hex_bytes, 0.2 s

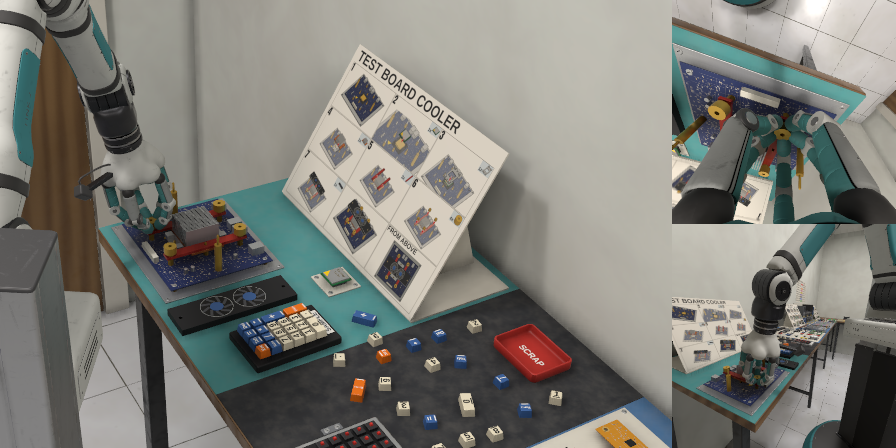R -267 1034 1540, 20 98 4, 9 -6 99, 15, tips 0 -17 146, 14 -4 146, 8 12 145, -9 12 146, -16 -6 146. Base. Camera 1085, 2 56 83, 100 -4 0

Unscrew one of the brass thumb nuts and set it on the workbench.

7FC8068008127FD312FF8800800800800800800800800800800800800800800800800800800
